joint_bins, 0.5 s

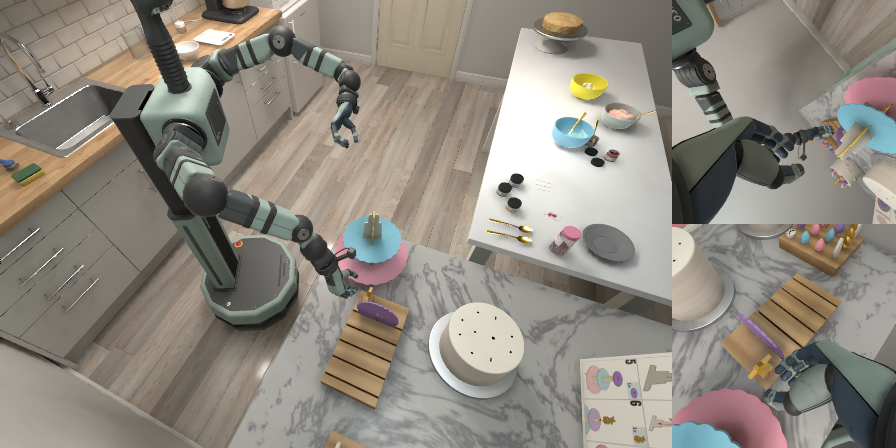R joints 127 56 14 88 30 -2 61, 543 -484 142, 63 39 -67, -16 -78 -60, 23, tips 12 21 104, 17 57 105, 4 57 105, -10 57 102. L joints 116 1 24 58 -63 -39 -126, 556 -113 358, 45 -81 -38, 89 40 19, 19, tips 13 -23 105, 18 -55 105, 4 -55 105, -11 -56 102. Torso joints 816. Base. Camera 502 -957 1024, 0 62 -79, 100 -4 -3

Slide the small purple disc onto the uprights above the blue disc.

88 54 125 94 192 148 165 72 128 128 128 128 128 128 128 128 128 128 128 128 128 128 128 129 128 128 128 63 128 128 128 128 128 128 128 128 128 128 128 128 128 128 128 128
